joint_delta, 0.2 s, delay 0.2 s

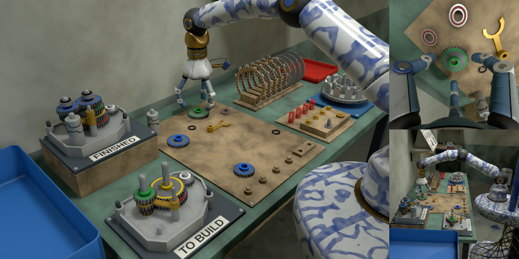R joints -5 58 20 55 -18 69 -112, 659 147 47, 0 0 -100, -70 71 0, 77, tips 0 -47 147, 40 23 146, -40 24 146. Torso joints 498. Base. Camera -231 552 528, 79 -34 -51, -42 -91 -3

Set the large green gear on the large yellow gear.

R499504498506498487504501t500500500i500500500m500500500 B500500500
